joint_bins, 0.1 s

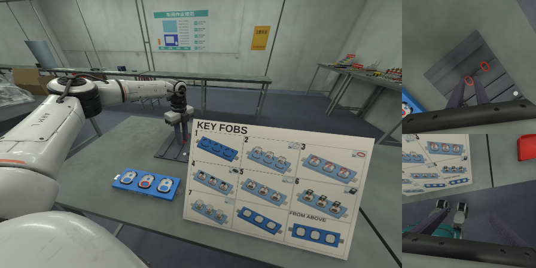R joints 131 51 -88 119 -50 106 -106, 300 -200 1072, 0 0 -100, 0 -100 0, 128. L joints 106 50 -115 69 -76 82 94, 549 408 856, 0 0 -100, 98 -19 0, 27. Torso joints 276. Base. Camera 145 47 1263, 70 44 -57, 53 -85 0

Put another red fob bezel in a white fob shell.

128 128 128 128 128 128 128 255 135 136 128 145 126 132 138 47 128 128 128 128
